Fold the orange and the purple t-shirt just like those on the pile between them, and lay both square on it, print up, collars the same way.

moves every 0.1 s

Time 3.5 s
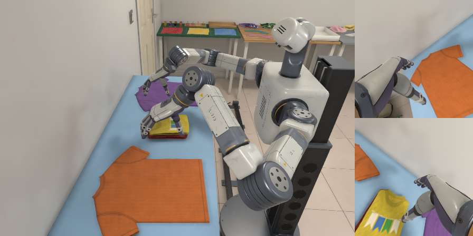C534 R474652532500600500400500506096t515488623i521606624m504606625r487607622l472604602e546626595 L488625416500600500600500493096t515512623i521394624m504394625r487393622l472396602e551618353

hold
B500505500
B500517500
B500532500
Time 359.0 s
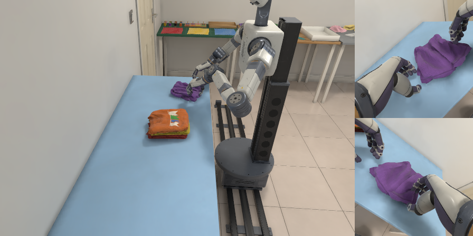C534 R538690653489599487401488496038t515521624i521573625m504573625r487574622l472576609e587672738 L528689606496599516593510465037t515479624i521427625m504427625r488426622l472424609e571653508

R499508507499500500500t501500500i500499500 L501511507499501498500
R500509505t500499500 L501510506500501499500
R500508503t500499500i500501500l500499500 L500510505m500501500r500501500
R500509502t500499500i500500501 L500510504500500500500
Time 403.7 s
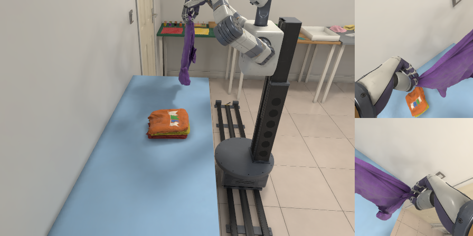C534 R519580668488599496401488502000t516542622i521557625m504556624r488553622l473555609e566575741 L515580602489599501599511488000t516457622i522444625m504445624r488449622l472447610e553572524

R536506498497499493500e518492509 L536506496500500494500e516489491
R534507499497500493500e518492509 L534507496499500493500e517489492
R532507499498500493500e515494507 L532507496499500493500e516489493
R533508498498500493500i499492497 L534507497499500493500e513493494
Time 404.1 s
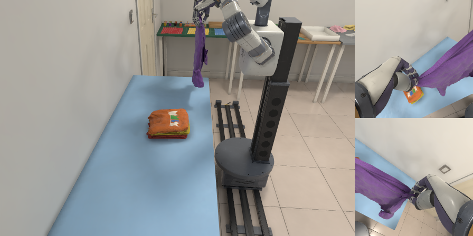C534 R536584667499600492400499501000t516542622i521557625m504556624r488553622l473555609e573572745 L532583600499600500599501488000t516457622i522444625m504445624r488449622l472447610e560567520

R534508498497500494500 L535508497499500493500e508496495
R534509498497500493500 L534509496499500493500e510496495
R533510498497500493500 L533510497499500493500e516492493
R530511497498500493500 L530511497499500494500e515494494
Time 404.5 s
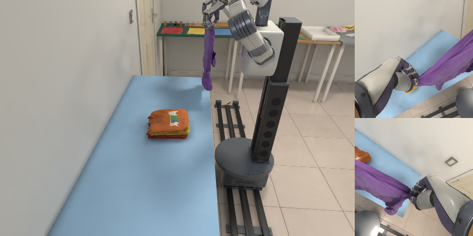C534 R550588666508599488400508501000t516542622i521557625m504556624r488553622l473555609e576572747 L546588599508600499599492489000t516457622i522444625m504445624r488449622l472447610e565565518

R527511498498500494500 L527511497499500494500e509497495
R521512498498500494500 L521513498500500494500e503501496
R516514499498500494500 L516514499500500494500e501502497
R513516500498500495500 L512516500499500495500
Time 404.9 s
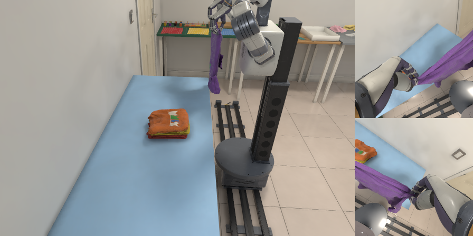C534 R559593665515598485401516501000t516542622i521557625m504556624r488553622l473555609e578573749 L555593598516599498598484489000t515457622i522444625m504445624r488449622l472447610e567565516

R512518500498500495500 L511517499499500495500
R511520500499500496500 L511519499499500495500
R509520500499500496500 L510520499500500496500
R506519499499501496500 L506520500500500497500
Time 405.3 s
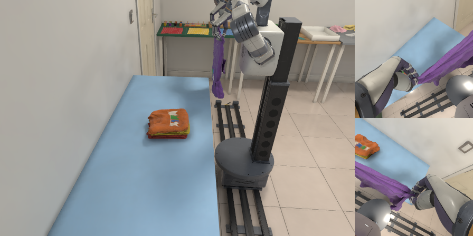C534 R563601665521596483402522501000t516542622i521557625m504556624r488553622l473555609e579576752 L559601597521598497597478489000t515457622i522444625m504445624r488449622l472447610e567567515

R503517499499500497500 L503517500500500497500
R501513500500500498500 L502513500
R500509501 L500509500
R496505500 L496505500
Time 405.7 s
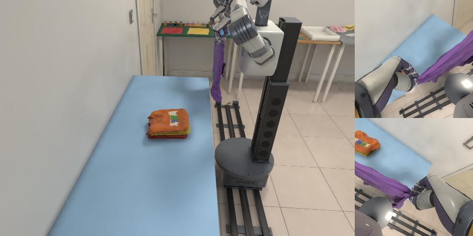C534 R564606665523596483403524501000t516542622i521557625m504556624r488553622l473555609e579579753 L560606598524597497597476489000t515457622i522444625m504445624r488449622l472447610e566569514

R491502500500500501500 L491502500
R484502501500500502500 L484502501500500502500
R479503502500500502500 L479503501
R474504502500500503500 L474504502500500503500e495505500
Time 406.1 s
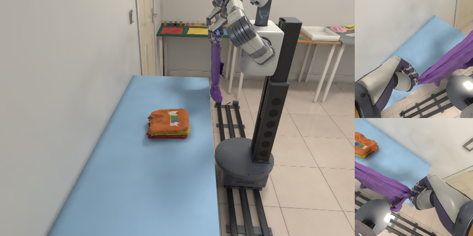C534 R557607665521596483402522501000t516542622i521557625m504556624r488553622l473555609e577581753 L553607598522598497597478489000t515457622i522444625m504445624r488449622l472447610e564570514

R470506502500500503500 L470506502500500504500e494506500
R469507502500500503500 L468507502e493507499
R469509502500500503500 L469509501501500503500
R469511502500500503500 L469511501501500503500
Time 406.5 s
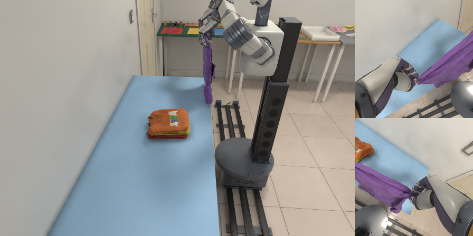C534 R544610666518597483402518501000t516542622i521557625m504556624r488553622l473555609e574585753 L540610599518598498598482489000t515457622i522444625m504445624r488449622l472447610e561573515

R471512502500501503500 L471512502
R471514502e495508500 L471515502500500502500
R472517502500500502500e493512500 L472517502
R472519501e492514500 L472519501500500502500
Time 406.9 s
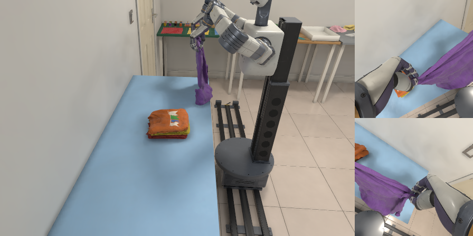C534 R532617667515597483401515501000t516542622i521557625m504556624r488553622l473555609e571589752 L528617600516599498598484489000t515457622i522444625m504445624r488449622l472447610e557578515

R473519501500500502500e492515499 L473519501500500502500e488516502
R473519502e493513499 L473520501e488516503
R473520502e493512498 L473519502
R473520502e493511498 L473519502
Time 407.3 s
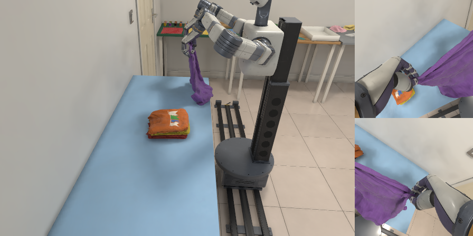C534 R520625668514598483401514501000t516542622i521557625m504556624r488553622l473555609e568594752 L516625600515599498598485489000t515457622i522444625m504445624r488449622l472447610e552583517

R473520501e492511497 L474520501
R474520501e493510498 L474521501
R474521501 L474521501
R474521502 L474521501
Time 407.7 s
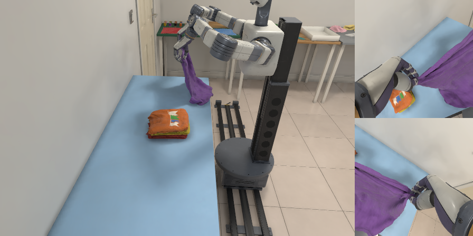C534 R510633668514597483401514501000t516542622i521557625m504556624r488553622l473555609e565599750 L505633601515599498598485488000t515457622i522444625m504445624r488449622l472447610e548588519

R476521502 L475521502
R479519502 L479520502
R482517501 L483516501
R487512500 L487512500
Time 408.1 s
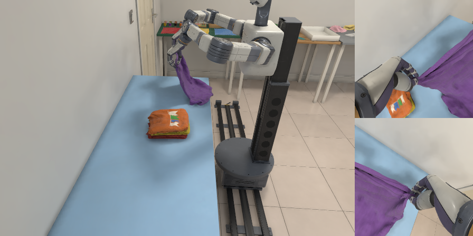C534 R501641669514597483401514501000t516542622i521557625m504556624r488553622l473555609e562603748 L497641602514599498598485488000t515457622i522444625m504445624r488449622l472447610e545592521

R491508500 L491509500
R495504501 L495505500
hold
hold
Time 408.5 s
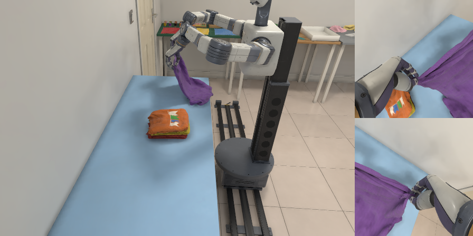C534 R499643669514598483401514501000t516542622i521557625m504556624r488553622l473555609e561604748 L495643601514599498598486489000t515457622i522444625m504445624r488449622l472447610e544593522

R501500500
hold
hold
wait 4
R496503500 L497503500
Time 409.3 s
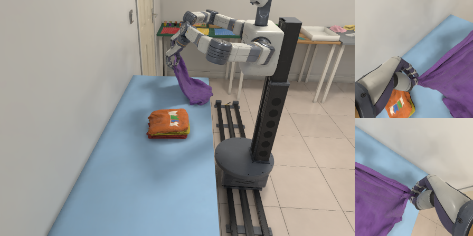C534 R499643669513598483401514501000t516542622i521557625m504556624r488553622l473555609e561604748 L495643602514599498598486489000t515457622i522444625m504445624r488449622l472447610e544593522

R493507500 L493507500
R488511501 L488512501
R484514501 L484515501
R480518501 L480519501e494506506
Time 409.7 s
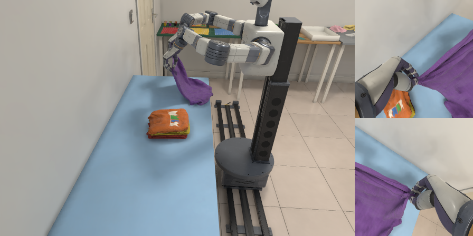C534 R495647669514598483401514501000t516542622i521557625m504556624r488553622l473555609e559606747 L491647602514599498598486489000t515457622i522444625m504445624r488449622l472447610e542596523

R477522501 L477522501
R475524502e492509493 L475524501
R475525502e491507491 L475524502
R474524502 L475524501
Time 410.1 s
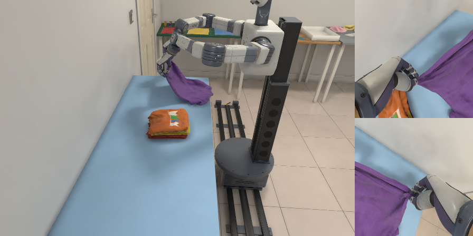C534 R485656670514597483401514501000t516542622i521557625m504556624r488553622l473555609e555610743 L481656602515599498598485489000t515457622i522444625m504445624r488449622l472447610e538599527

R475523501 L475524501
R475523501 L475523501
R476524501 L476524502
R476524502 L475523501501500501500
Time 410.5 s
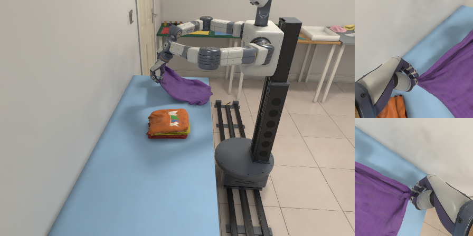C534 R475666670514597483401514501000t516542622i521557625m504556624r488553622l473555609e551614738 L471666603515599498598485489000t515457622i522444625m504445624r488449622l472447610e535605532

R475524502 L475524501e492510514
R475523501 L476524501e492511515
R476524501 L476524501501499500500e492514516
R476524502 L476524501502499500500e492516516
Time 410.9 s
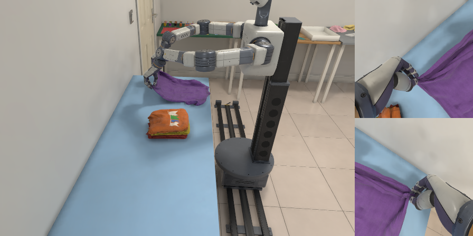C534 R464676671514597483401514501000t516542622i521557625m504556624r488553622l473555609e547619732 L460676604515599499598485489000t515457622i522444625m504445624r488449622l472447610e531611539

R475524502 L475524501
R475523502 L475523501502500501500
R475523501 L474523501502500500500
R474523501 L474523501502500500500
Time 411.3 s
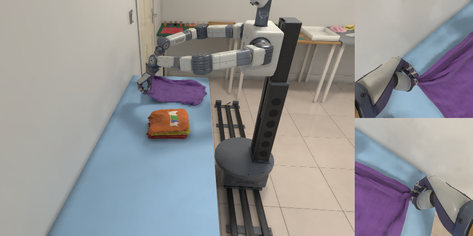C534 R454686672514597483401514501000t516542622i521557625m504556624r488553622l473555609e542625723 L450686604515599502598485488000t515457622i522444625m504445624r488449622l472447610e528618547

R474522501 L475522501502500500500
R476520502 L476520501503499501500
R479517501 L479518501
R482513501 L483515500502499500500
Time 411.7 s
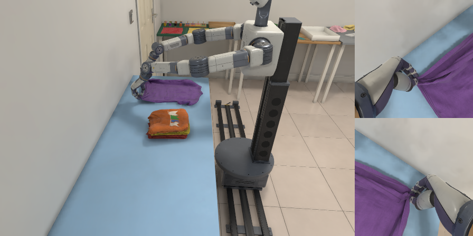C534 R444694672514597482401514501000t516542622i521557625m504556624r488553622l473555609e538630711 L440694605515599506598486489000t515457622i522444625m504445624r488449622l472447610e527626558

R485511501 L485511500502500500500
R489509501 L488508500502500500500
R492506500 L492505501
L496503500
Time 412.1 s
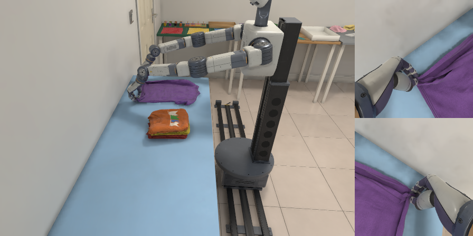C534 R439698672514597482401514501000t516542622i521557625m504556624r488553622l473555609e536633701 L435698605516598508598485488000t515457622i522444625m504445624r488449622l472447610e526630567

L499501500500500501500
hold
hold
hold
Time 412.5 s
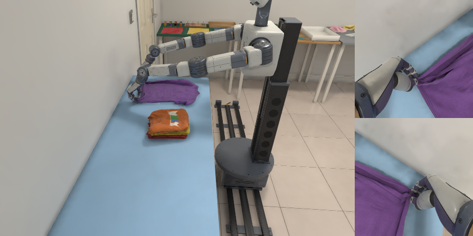C534 R439698672514598483401514501000t516542622i521557625m504556624r488553622l473555609e536633700 L435698605515599508598486488000t515457622i522444625m504445624r488449622l472447610e526630567

R499497500500499501500
R499494499500498503500
R499491498500497505500e502495514
R500490496501496506500e501493515
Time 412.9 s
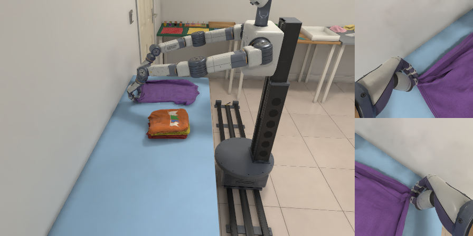C534 R439696672509598483400509498000t516542622i521557625m504556624r488553622l473555609e536632703 L435698605515599508598486488000t515457622i522444625m504445624r488449622l472447610e526630567

R500489494501496506500
R501490491501496507500 L500500500
R501490488500495508500
R502491486500494509500
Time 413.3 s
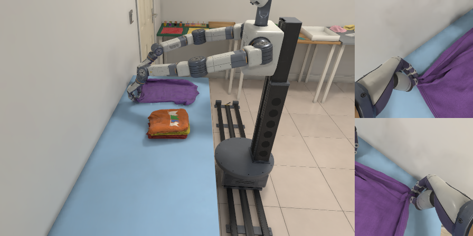C534 R438691668500599485400498491000t516542622i521557625m504555624r488553622l473555609e537630709 L435698605515599508598486488000t515457622i522444625m504445624r488449622l472447610e526630567

R502493483500494509500
R501496482500495508500
R501499481499495507500
R501502482498494507500
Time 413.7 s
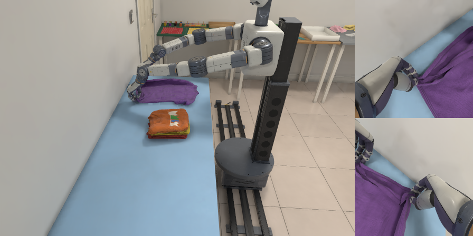C534 R439690661491598484402488485000t516542622i521557625m504555624r488553622l473555609e538630712 L435698605515599508598486488000t515457622i522444625m504445624r488449622l472447610e526630567

R501506483498494506500
R501507484499495505500
R501508485500495503500
R501509487500496501500
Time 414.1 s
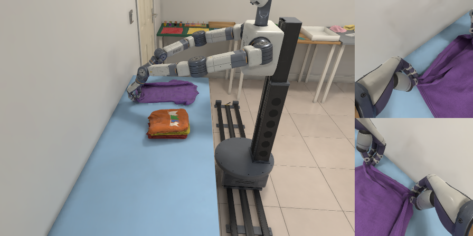C534 R439693654485597482405481476000t516542622i521557625m504555624r488553622l473555609e539633711 L435698605515599508598486488000t515457622i522444625m504445624r488449622l472447610e526630567

R501510490500496500500
R501510492500497499500
R502510495500498498500
R502509496501499497500
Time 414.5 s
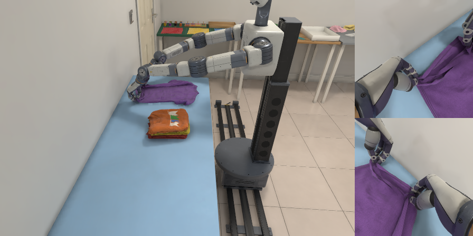C534 R440697651488598481405483473000t516542622i521557625m504555624r488553622l473555609e538636707 L435698605515599508598486488000t515457622i522444625m504445624r488449622l472447610e526630567

R502508498501499496500
R502506498501499496500
R501505499501500497500
R500503500501501497500
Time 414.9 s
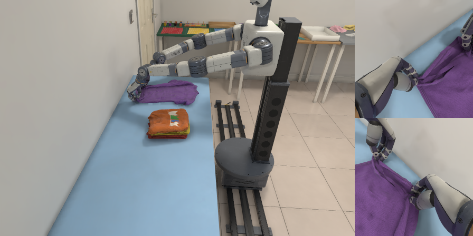C534 R440699650493598483405488472000t516542622i521557625m504555624r488553622l473555609e538636704 L435698605515599508598486488000t515457622i522444625m504445624r488449622l472447610e526630567

hold
R500500500
hold
hold
R499501501503501493500t501509497
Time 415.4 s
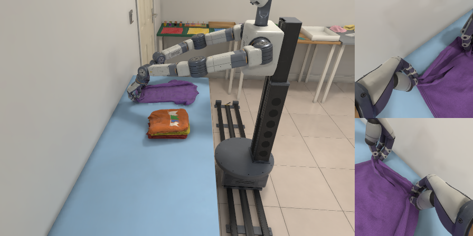C534 R440700651495599484404490473000t516542622i521557625m504555624r488553622l473555609e537636703 L435698605515599508598486488000t515457622i522444625m504445624r488449622l472447610e526630567

R498501501504502486500t500501500i500497499m500502500r500504500l499504501
R498500499503503488500t499493502i500502500m500505501r500508500l500507500
R498502499502504494500t499488502i500506500m500508501r500507499l499509500
R497501500501505498500t499486502i500509500m500508501r500508500l500507500
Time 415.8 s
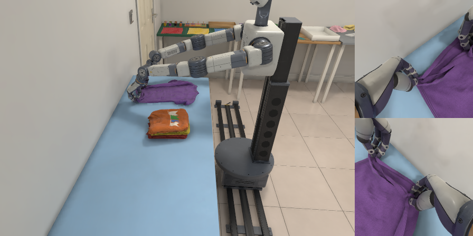C534 R440700651508599487403505477012t515534624i521561625m504561625r488560621l472563609e535634692 L435698605515599508598486488000t515457622i522444625m504445624r488449622l472447610e526630567

R496501500500505499500t500491501i500506501r500507500l500506500
R495501500500505500500t500490500i500506500m500506500r500508500l500507500
R494501498500504500500t500491500i500504500m500505500r500506500l500507500
R494500499500503500500t500489500i500506500m500506500r500507500l500507500
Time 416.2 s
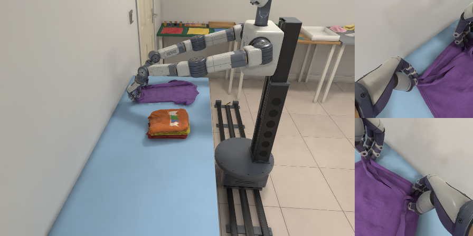C534 R438700651508599487402505483029t515524624i521568625m504568625r488568621l472570609e535634687 L435698605515599508598486488000t515457622i522444625m504445624r488449622l472447610e526630567

R495500499500503500500t500491499i500505500m500505500r500506500l500505500
R495501500500503501500t500493499i500505500m500505500r500506500l500505500
R494501500500503503500t500497500i500505500m500506500r500505500l500506500
R494501500500502504500t500500501i500504500m500504500r500504500
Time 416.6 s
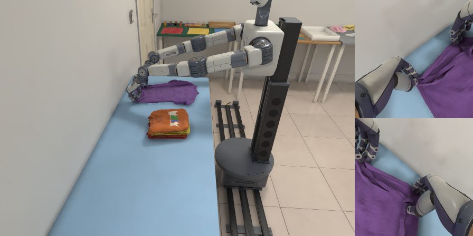C534 R436701650505599486401503488046t515515624i521575625m504576625r488576621l472578609e535634682 L435698605515599508598486488000t515457622i522444625m504445624r488449622l472447610e526630567

R495500500500502504500t500502501
R497498500500502504500
R499496501499501504500
R500491502499500504500t501502500
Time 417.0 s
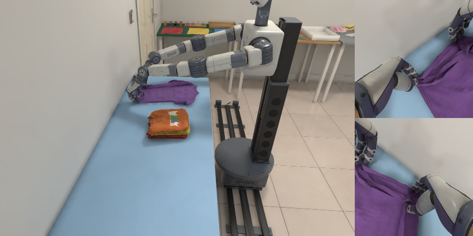C534 R434700650500599486401498489046t515516625i521577625m504577625r488577621l472580609e535634687 L435698605515599508598486488000t515457622i522444625m504445624r488449622l472447610e526630567

R502488502499500505500e500490529
R505484503500499505500t500501500
R510482506500498505500l500499500
R514478510500497505500
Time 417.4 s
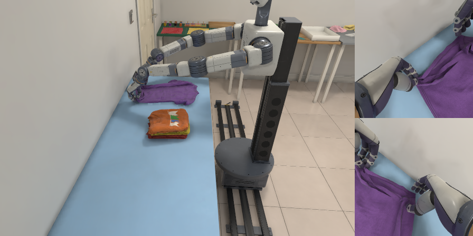C534 R436694652493599486401491488044t515517625i521577625m504577625r488577621l472580609e535630699 L435698605515599508598486488000t515457622i522444625m504445624r488449622l472447610e526630568

R519476513501496504500
R522477515502495503500
R524479515501494502500r500499500 L500500500
R526482517501493501500
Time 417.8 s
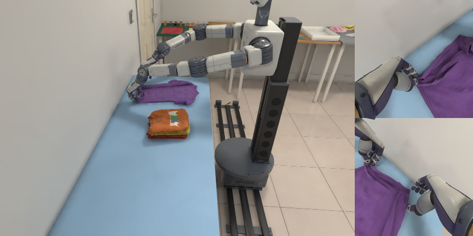C534 R446683658488598487403486480044t515518625i521577625m504577625r488577621l472579609e539624717 L435698605515599508598486488000t515457622i522444625m504445624r488449622l472447610e526630568

R527485518502493500500e515486535
R529487519502493500500
R532488520502493499500
R534489521502492499500
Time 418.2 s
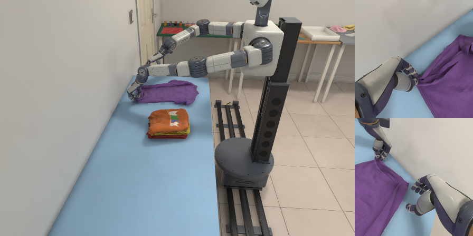C534 R458678666489599489405486470044t515518625i521577625m504577625r488577621l472579609e546619732 L435698605515599508598486488000t515457622i522444625m504445624r488449622l472447610e526630567

R535490521502491499500i500499500m500499500
R535493520501491499500
R535495519501492499500e525492528
R535497518502492500500e526492526
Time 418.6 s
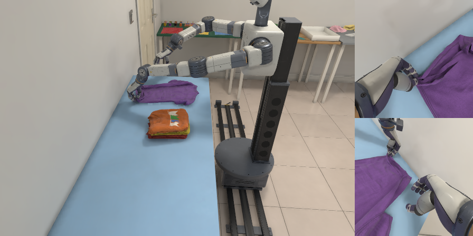C534 R473675675491599490410487459043t515518625i521576625m504576625r488576621l472579609e557616745 L435698605515599508598486488000t515457622i522444625m504445624r488449622l472447610e526630567

R534497517502492500500
R534498517502492499500
R535499516502492499500t500501500l500499500
R534499515502492499500
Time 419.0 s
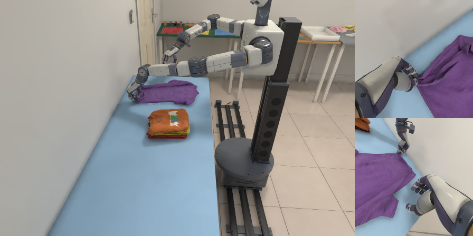C534 R487674681492599492415489449043t515518625i521576625m504576625r488576621l472578609e568614754 L435698605515599508598486488000t515457622i522444625m504445624r488449622l472447610e526630568

R534499515502492499500
R530499513502493500500
R526500510502493500500
R520500507501495499500
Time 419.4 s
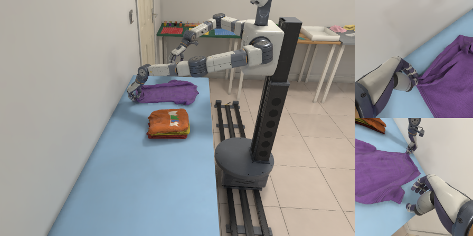C534 R499674686493600494421490440043t515518625i521576625m504576625r488576621l472578609e579614761 L435698605515599508598486488000t515457622i522444625m504445624r488449622l472447610e526630568

R513500505501497499500
R507500503
R503500501500499500500
R500500500
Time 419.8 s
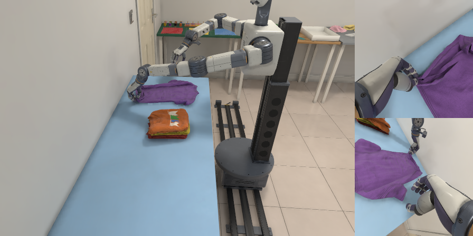C534 R502674687493600494422491438043t515518625i521576625m504576625r488576621l472578609e582614762 L435698605515599508598486488000t515457622i522444625m504445624r488449622l472447610e526630568

hold
hold
R498503500500496499500i500499500m500499500r500499500
R497506499499491499500t500501500m500500501r500498500l501499500
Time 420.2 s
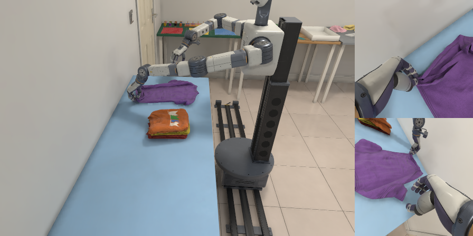C534 R502675687494600494424491435042t515518625i521575625m504575625r488576621l472578609e582614762 L435698605515599508598486488000t515457622i522444625m504445624r488449622l472447610e526629568

R495510499499486498500t500506499i500498500m500499500
R494513499499483497500t500501500i499500500r500498500l500498500e486504493
R494514499500482496500t500504499i500498499m500498499e483505491
R494514499500481497500t500499500i500499500m500499500e484508491
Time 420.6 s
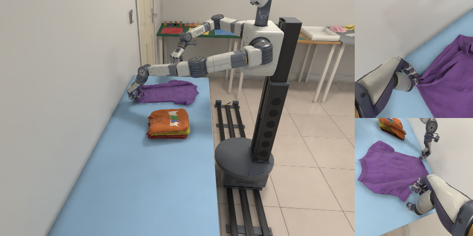C534 R500680687500600492441494420037t515522624i521573625m504574625r488574621l472576609e577615759 L435698605515599508598486488000t515457622i522444625m504445624r488449622l472447610e526630567

R494514499500482497500t500504500i500498500m500499500l500499500
R494514499500482498500t500499500m500498500r500499500
R495514498500482498500t500503500m500499500
R495515499500482498500t500499500i500501500r500499500l500499500
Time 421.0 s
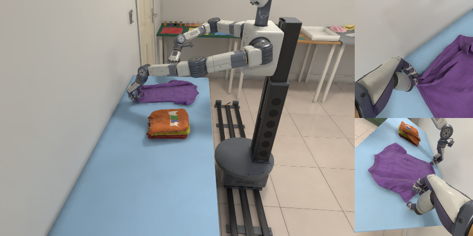C534 R498686686506600493463495407034t515523624i521572625m504573625r488573621l472575609e570620755 L435698605515599508598486488000t515457622i522444625m504445624r488449622l472447610e526630567

R494515499501482498500t500504500i500499500
R494515499501483498500t500499500i500501500r500499500l500499500
R495514499501485499500t500504500i500498500m500499500
R497514500501488499500t500497500i500499500
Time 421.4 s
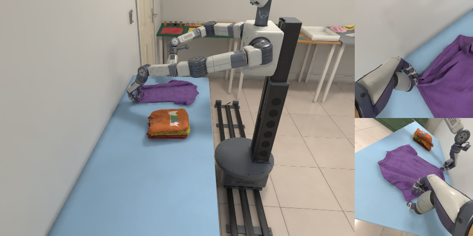C534 R496692686509599495485497401032t515525624i521572625m504572625r488572621l472574609e562625749 L435698605515599508598486488000t515457622i522444625m504445624r488449622l472447610e526630567

R498513499500493499500
R499514500500497499500e495503494
R500514500
R500512500
